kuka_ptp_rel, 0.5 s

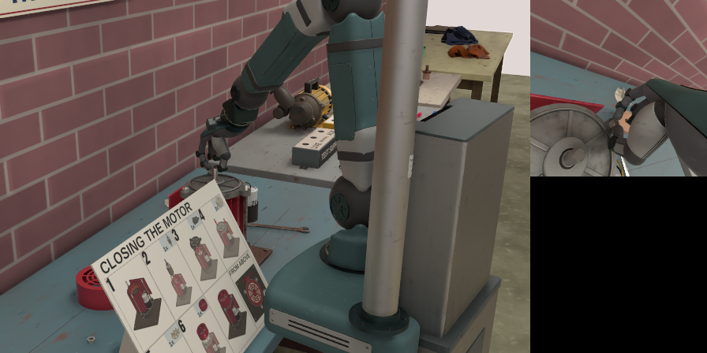R joints 20 4 129 10 3, 497 -145 188, 1 3 -100, 92 -39 0, 1, tips 14 35 107, 22 57 109, 6 44 69. Torso joints 569. Base. Camera -416 1032 720, 52 -79 -34, -83 -56 2

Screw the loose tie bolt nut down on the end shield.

GRIP(6.2)
SET_thumb({thumb_x -1.4, thumb_y -8.3, thumb_z 1.2})
SET_index({index_x -2.1, index_y 10.8, index_z 1.8})
